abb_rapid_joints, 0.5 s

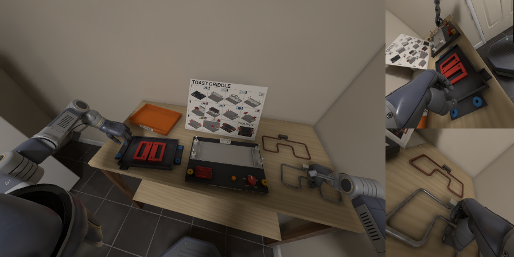R joints 84 51 -85 83 45 -51 9, 507 -452 -1, 4 -1 -100, 98 -18 4, 10, tips 18 29 106, 18 65 108, 7 43 75, -10 40 66, -22 39 59. L joints 69 76 -86 47 114 -88 -105, 474 466 71, 7 0 -100, -19 98 -1, 21, tips 15 -29 124, 21 -65 126, 4 -65 126, -12 -66 122, -28 -67 109. Torso joints 624. Base. Camera 112 18 628, 69 15 -71, 21 -98 0
T_ROB_R: MoveAbsJ [84.4,50.8,-84.8,82.7,44.6,-50.6,9.3], vmax, fine, tool0;
T_ROB_R: g_MoveTo 9.8;
T_ROB_R: Set_thumb [17.8,29.2,106.0];
T_ROB_R: Set_index [17.5,64.8,107.6];
T_ROB_R: Set_middle [6.6,43.3,74.5];
T_ROB_R: Set_ring [-9.8,40.5,65.6];
T_ROB_R: Set_little [-21.7,39.4,59.3];
T_ROB_L: MoveAbsJ [69.1,75.7,-85.9,47.4,114.3,-87.7,-104.6], vmax, fine, tool0;
T_ROB_L: g_MoveTo 21.3;
T_ROB_L: Set_thumb [15.2,-28.7,124.4];
T_ROB_L: Set_index [21.3,-65.3,126.0];
T_ROB_L: Set_middle [4.4,-64.6,125.7];
T_ROB_L: Set_ring [-12.1,-65.7,122.0];
T_ROB_L: Set_little [-28.0,-66.8,108.7];
Set_torso [624.3];
Set_base [0.0,0.0,0.0];

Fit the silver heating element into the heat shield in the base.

T_ROB_R: MoveAbsJ [84.4,50.3,-85.0,82.1,44.3,-50.0,9.0], vmax, fine, tool0;
T_ROB_R: g_MoveTo 3.7;
T_ROB_R: Set_thumb [17.8,33.3,105.8];
T_ROB_R: Set_index [18.5,59.7,107.6];
T_ROB_R: Set_middle [6.5,43.4,74.7];
T_ROB_R: Set_ring [-9.8,40.6,65.4];
T_ROB_R: Set_little [-21.5,39.7,59.0];
T_ROB_L: g_MoveTo 21.6;
T_ROB_L: Set_thumb [15.2,-28.5,124.4];
T_ROB_L: Set_index [21.4,-65.7,125.9];
T_ROB_L: Set_middle [4.5,-65.5,125.7];
T_ROB_L: Set_ring [-12.1,-65.8,121.9];
T_ROB_L: Set_little [-28.0,-66.8,108.6];
Set_base [-0.1,-0.1,0.0];
